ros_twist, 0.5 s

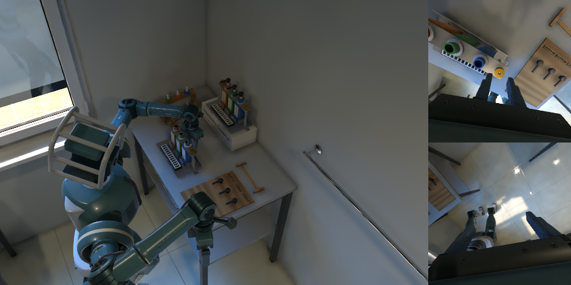R 361 -317 518, 0 0 -100, 0 -100 0, 110. L 413 426 190, 0 1 -100, 61 -79 0, 32. Base. Camera 282 -953 1640, 12 68 -72, 99 -16 1

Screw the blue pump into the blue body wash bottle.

right_twist: {linear: {x: 0.000, y: 0.000, z: 0.000}, angular: {x: 0.00, y: 0.00, z: 0.00}}
right_gripper: {position: 0.110}
left_twist: {linear: {x: 0.000, y: 0.000, z: 0.000}, angular: {x: 0.00, y: 0.00, z: 0.00}}
left_gripper: {position: 0.032}
cmd_vel: {linear: {x: -0.011, y: 0.053}, angular: {z: -0.060}}
